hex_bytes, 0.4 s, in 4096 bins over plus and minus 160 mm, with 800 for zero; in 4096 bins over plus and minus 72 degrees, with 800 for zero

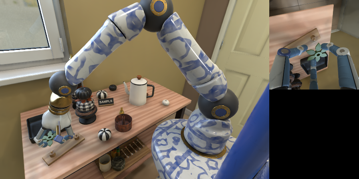R -288 411 354, -35 94 2, -93 -35 3, 47, tips 0 -29 145, 29 13 146, -29 14 146. Base. Camera 1258, 2 47 88, 100 -4 0

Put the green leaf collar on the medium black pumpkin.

5B89CD43F6CB7C0881C6E800800800800800800800800800800800800
